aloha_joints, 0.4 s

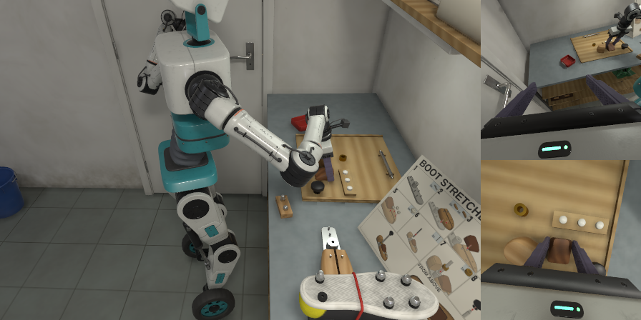R joints 53 42 -69 106 -132 89 77, 483 -213 25, 24 -9 -97, -33 -94 0, 57. L joints -40 28 108 143 -56 101 -20, 204 377 321, 74 -32 -59, -41 -91 -2, 128. Torso joints 390. Base. Camera -71 -1086 843, 19 78 -60, 97 -26 -4
[-0.703, 0.482, 1.891, 2.504, -0.982, 1.766, -0.342, 1.00, 0.919, 0.736, -1.200, 1.849, -2.301, 1.552, 1.350, 0.44, 0.390, 0.000, 0.000, 0.000]

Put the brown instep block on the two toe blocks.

[-0.703, 0.482, 1.891, 2.504, -0.982, 1.766, -0.342, 1.00, 1.028, 0.750, -1.123, 1.931, -2.179, 1.707, 1.355, 0.37, 0.390, 0.000, 0.000, 0.000]
